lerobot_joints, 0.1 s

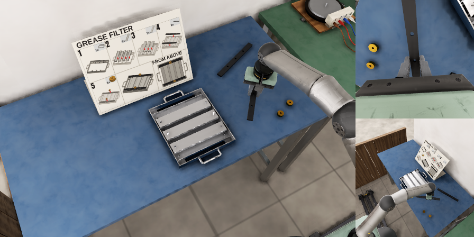R joints -11 50 -15 65 12 66 36, 695 34 79, 0 0 -100, 64 77 0, 22. Torso joints 505. Base. Camera 187 654 1113, 44 -25 -86, -44 -90 3
{"j1.pos": -10.6, "j2.pos": 49.9, "j3.pos": -14.6, "j4.pos": 65.0, "j5.pos": 12.1, "j6.pos": 66.4, "j7.pos": 35.9, "grip.pos": 20, "t1.pos": 504.5, "forward.pos": 0.0, "left.pos": 0.0, "turn_left.pos": 0.0}

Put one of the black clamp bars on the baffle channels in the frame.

{"j1.pos": -14.0, "j2.pos": 47.8, "j3.pos": -12.1, "j4.pos": 68.5, "j5.pos": 9.9, "j6.pos": 64.6, "j7.pos": 30.1, "grip.pos": 0, "t1.pos": 504.6, "forward.pos": 0.0, "left.pos": 0.0, "turn_left.pos": 0.0}
